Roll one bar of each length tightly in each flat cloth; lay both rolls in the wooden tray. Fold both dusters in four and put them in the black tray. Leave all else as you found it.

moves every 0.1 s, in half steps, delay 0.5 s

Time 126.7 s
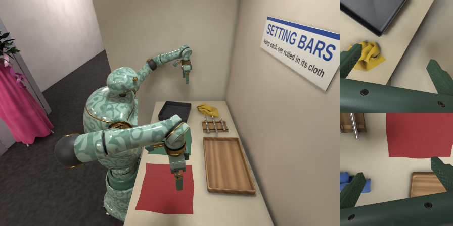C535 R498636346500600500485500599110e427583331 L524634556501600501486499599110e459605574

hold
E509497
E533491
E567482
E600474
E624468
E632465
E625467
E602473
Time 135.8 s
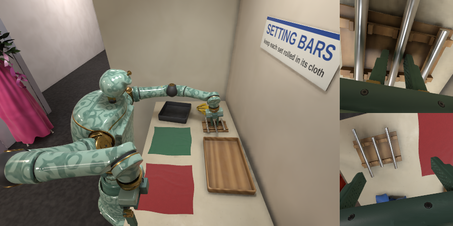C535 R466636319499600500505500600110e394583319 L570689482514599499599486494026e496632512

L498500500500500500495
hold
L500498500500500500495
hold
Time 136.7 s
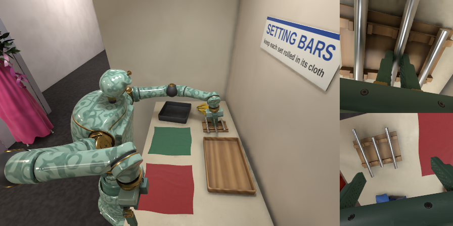C535 R466636319499600500505500600110e394583319 L570689482514599499599486494014e496632512

L428442478500500504500
L408470472499500506500
L398488469501500508500
L394496469501502508500
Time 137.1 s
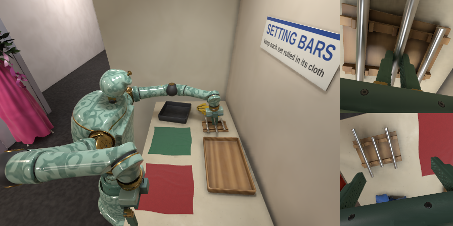C535 R467636319499600500505500600110e394583319 L570684482514599499599486494014e496631512

L396498469499502508500
L396500469
L394500467499500506500
L392500467501500508500
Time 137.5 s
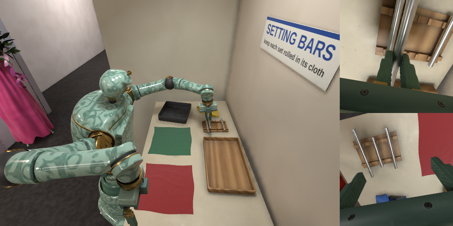C535 R466636319499600500505500600110e394583319 L554674477512599500599488494014e493623523

L396498467501502508500
L394500469501502508500
L394500469
L394502467499500506500
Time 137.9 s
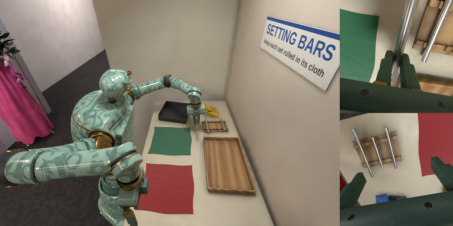C535 R466636319499600500505500600110e394583319 L533674470509600499599491494014e490623531

L398504467499502508500
L408516474
L417528479
L431538484500500502500
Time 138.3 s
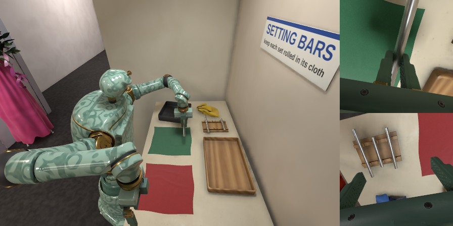C535 R466636319499600500505500600110e394582319 L509675463504600500600496493014e489624533

L441542487
L449546490500500502500
L453544492
L470526495
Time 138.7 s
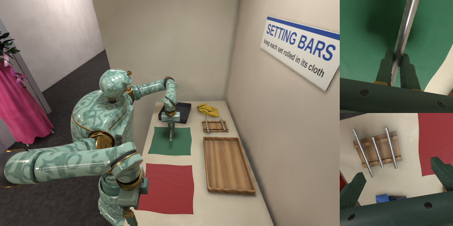C535 R466636319499600500505500600110e394582319 L490678457501600500600499492014e491628529

L488508499
hold
L500498500
hold
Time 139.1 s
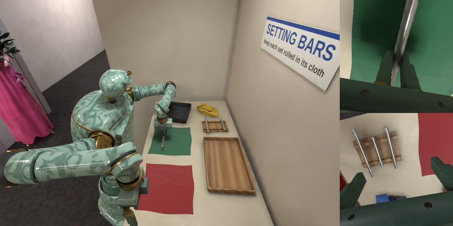C535 R466636319499600500505500600110e394582319 L480687454500600500600500493014e492634526

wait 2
L500502500
L500504500
L498506500
L498504500
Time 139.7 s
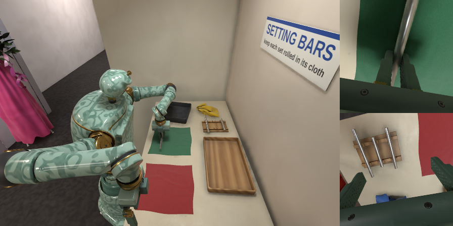C535 R466636319499600500505500600110e394583319 L477690454500600500600500492014e493637524

L498504502
L500504502
L500506500
L498506500
L498504500
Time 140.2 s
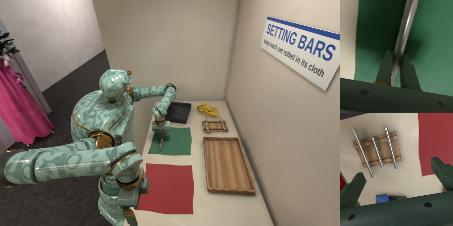C535 R466636319499600500505500600110e394583319 L477691454500600500600500492014e493638524

L500504500
L500504500
L500504500
L500498500
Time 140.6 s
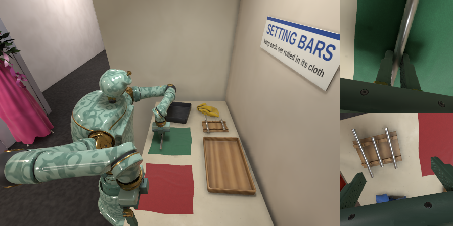C535 R466636319499600500505500600110e394583319 L477692454500600500600500492014e493639524

hold
hold
hold
hold
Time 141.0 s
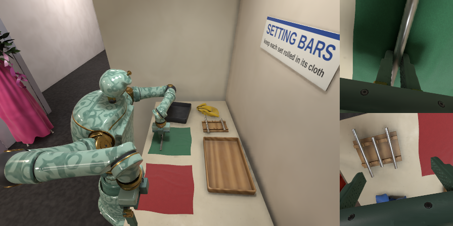C535 R466635319499600500505500600110e394582319 L477693454500600500600500492014e493639524

hold
L498498500
L498500500500500500510
L498500502500500500505
hold
L500500500
hold
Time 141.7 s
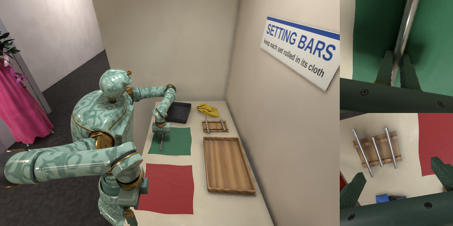C535 R466636319499600500505500600110e394583319 L477693454500600500600500492014e493639524

hold
hold
hold
hold
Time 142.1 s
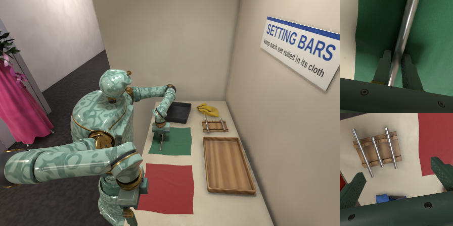C535 R466636319499600500505500600110e394582319 L477693454500600500600500492019e492639525

hold
hold
hold
hold
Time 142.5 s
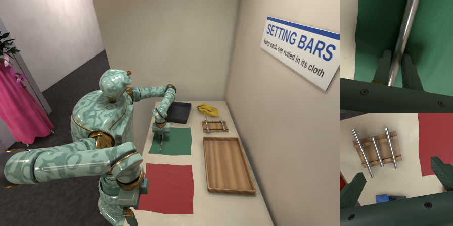C535 R466636319499600500505500600110e394583319 L477693454500600500600500492019e493639524

L500490500
L500478502
L498472502
L498474502
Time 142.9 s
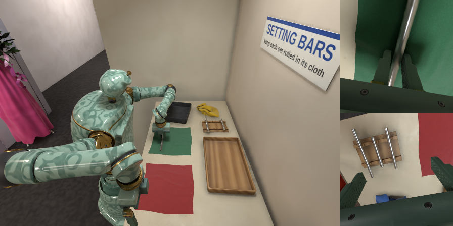C535 R466636319499600500505500600110e394583319 L477693454500600500600500492019e493639524

L498484500
hold
hold
hold
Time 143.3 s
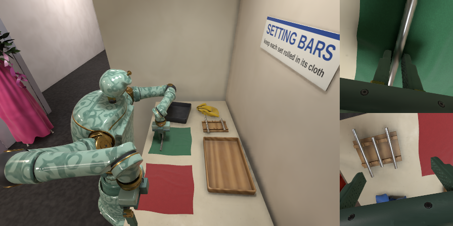C535 R466636319499600500505500600110e394583319 L477691454500600500600500493019e493638525

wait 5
L522464506500500500510
L547434514500500500512
L570440524
L584468531
L593488534
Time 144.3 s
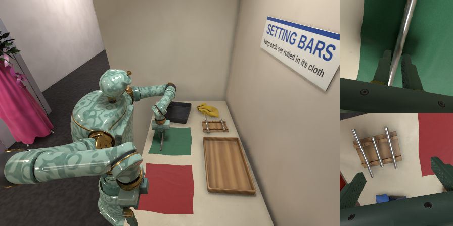C535 R466636319499600500505500600110e394583319 L477688454500600500600500492019e493636525

L595496534
L595500534
L595502536500498498503
L597502536
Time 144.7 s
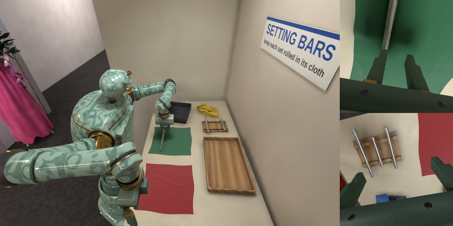C535 R466635319500600500505500600110e394582319 L486678457500600500600500492031e491629529

L597502536
L595500534
L595502534
L597502534
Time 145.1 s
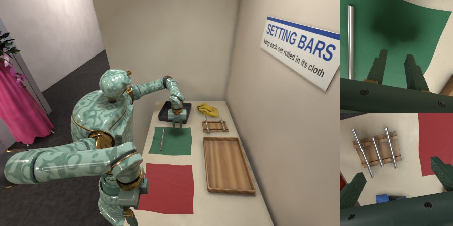C535 R466636319499600500505500600110e394583319 L506677464499600500600501492031e489626534

L597502534500498498500
L595504534500498498503
L592512532
L564528524
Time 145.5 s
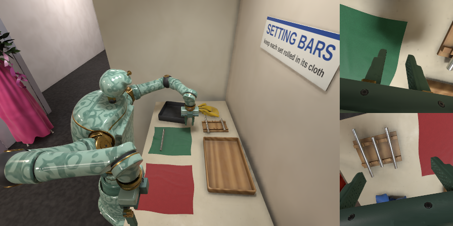C535 R466636319499600500505500600110e394583319 L526677472499600500600501493034e489625534

L537546513
L516556505
L504552500
L500532500
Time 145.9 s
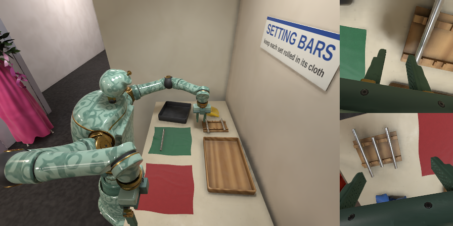C535 R466635319499600500505500600110e394582319 L549678481499600500600501494037e493624524

hold
L500500500
hold
L498500500500500500494
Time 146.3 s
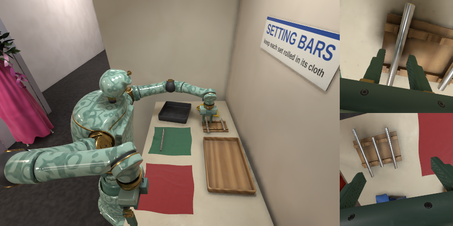C535 R466636319499600500505500600110e394583319 L556686483499600500600501494037e494629521

hold
L498498500500500500494
hold
L500498500500500500493
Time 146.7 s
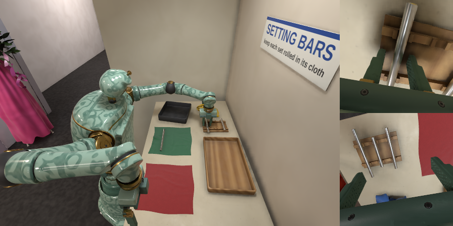C535 R466635319499600500505500600110e394582319 L556690483500600500600500494037e494631521

hold
hold
L498500500500500500494
hold
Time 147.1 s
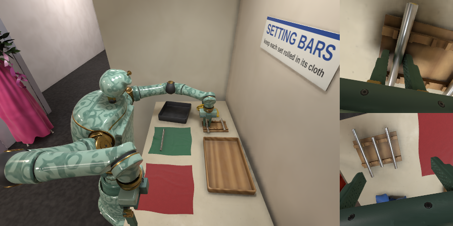C535 R466636319499600500505500600110e394583319 L556690483500600500600500494025e494631521

L498500500500500500495
hold
hold
hold
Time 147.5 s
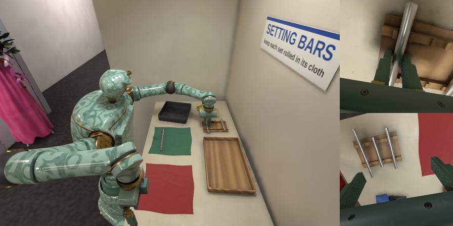C535 R466636319499600500505500600110e394583319 L556690483500600500600500494013e494631521

L496458500
L490422495
L465420485
L438444473
L420472467
L411488462
L407496462500502502500
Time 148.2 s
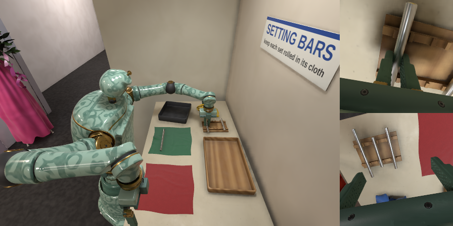C535 R467636319499600500505500600110e394583319 L556687483500600500600501494014e494630521

L405498460
L405498460
L405498460
L407498460
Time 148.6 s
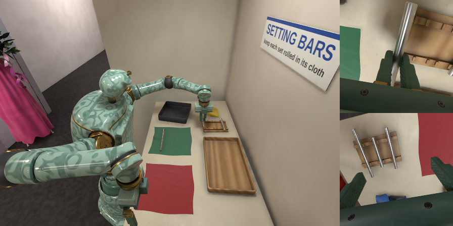C535 R466636319499600500505500600110e394582319 L545675478501600500600499494014e492623527

L407498460500502500500
L405498460
L405502460
L409518464
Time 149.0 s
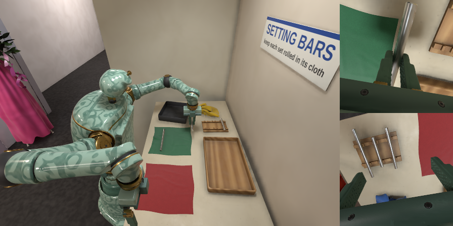C535 R466636319499600500505500600110e394583319 L525675470500600500600500493014e489624532

L414536471
L425550480
L441556485
L464552493
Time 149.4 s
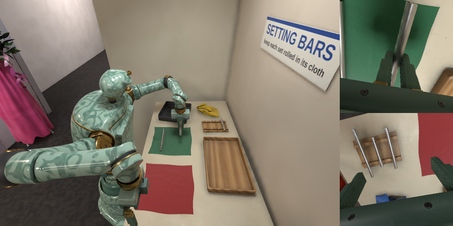C535 R466636319499600500505500600110e394582319 L504675460501600501600499493014e491626530

L484544497
L496524500
hold
hold
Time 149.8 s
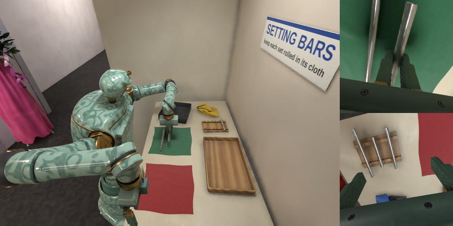C535 R466636319499600500505500600110e394582319 L489682455501600500600499493014e492631527

L498498500
hold
L498500500
L500502500
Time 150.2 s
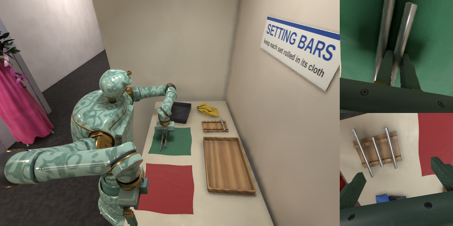C535 R466636319499600500505500600110e394583319 L484692454500600500600500492014e492638525

L500502500
L500502500
L498502500
L498502500
L500502500
L500502502
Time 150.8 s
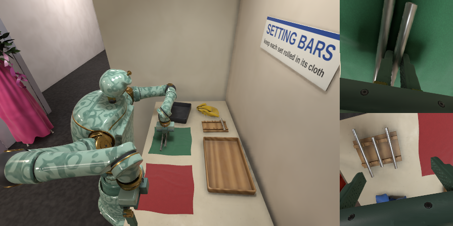C535 R466636319499600500505500600110e394583319 L484692454500600500600500492014e492638525

L500502502
L498502500
L500498500
hold
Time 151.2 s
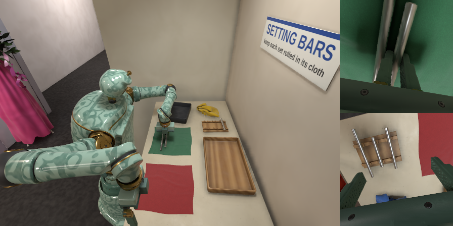C535 R466636319499600500505500600110e394583319 L484693454500600500600500492014e492639525

hold
L498498500
hold
hold
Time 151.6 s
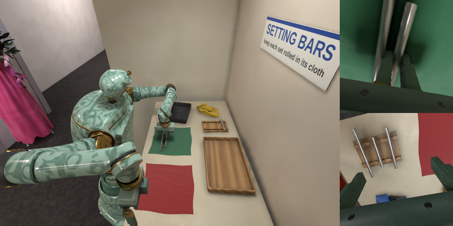C535 R466635319499600500505500600110e394582319 L484693454501600500600499492014e492639525

hold
L500498500500500502510
L500498500500500502504
hold
L498498500
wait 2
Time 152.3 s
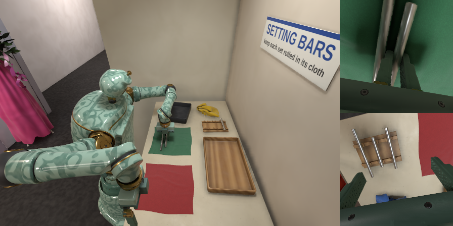C535 R466636319499600500505500600110e394583319 L484693454500600500600500492014e492639525

hold
hold
hold
L500488500
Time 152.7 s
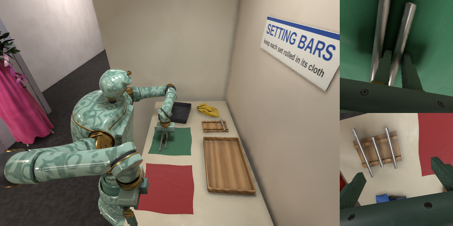C535 R466636319499600500505500600110e394583319 L484693454499600500600501492018e492639525

L498476500500502500507
L496474500
L494480501500500500515
L490486501
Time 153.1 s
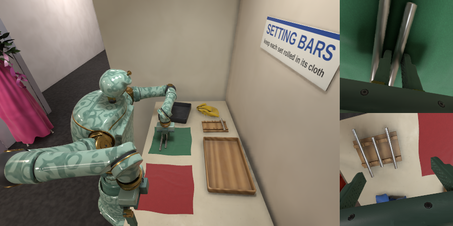C535 R466636319499600500505500600110e394583319 L484693454499600500600501492018e492639525

L488492501500500500512
L486500501
L488504501
L492510501
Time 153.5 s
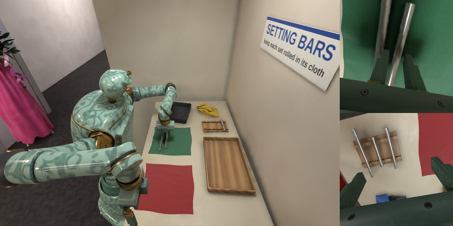C535 R466636319499600500505500600110e394583319 L484689454500600500600500492038e493637525

L496516502
L498518500
L500518500
hold
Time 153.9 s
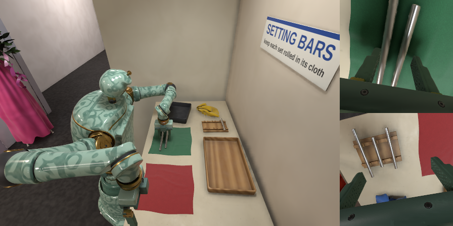C535 R466636319499600500505500600110e394583319 L481688454500600500600500492052e493636525

hold
hold
hold
L498500500500500500497
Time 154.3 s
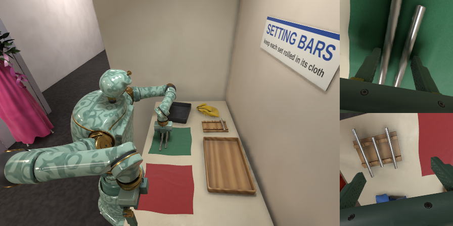C535 R466636319499600500505500600110e394583319 L481691454499600500600501492052e492638525

L498500500500500500496
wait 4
L500500500500500500497
hold
L500498500500500500497
